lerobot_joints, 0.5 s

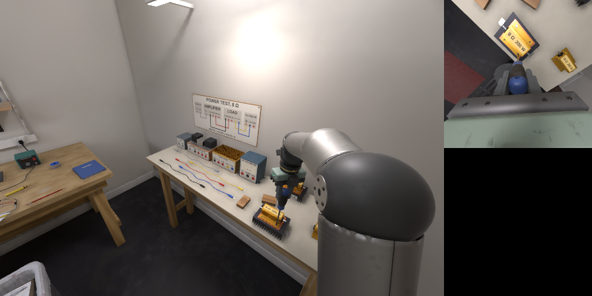R joints -13 17 -16 96 5 68 156, 528 -3 220, -2 0 -100, 33 -94 -1, 31. Torso joints 494. Base. Camera 22 163 684, 87 12 -47, 14 -99 0
{"j1.pos": -12.9, "j2.pos": 17.3, "j3.pos": -16.3, "j4.pos": 96.1, "j5.pos": 5.0, "j6.pos": 68.4, "j7.pos": 156.2, "grip.pos": 28, "t1.pos": 494.2, "forward.pos": 0.0, "left.pos": 0.0, "turn_left.pos": 0.0}

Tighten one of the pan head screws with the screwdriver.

{"j1.pos": -15.0, "j2.pos": 17.3, "j3.pos": -19.0, "j4.pos": 96.3, "j5.pos": 6.1, "j6.pos": 68.3, "j7.pos": 172.2, "grip.pos": 20, "t1.pos": 494.0, "forward.pos": -0.2, "left.pos": 0.1, "turn_left.pos": 0.0}
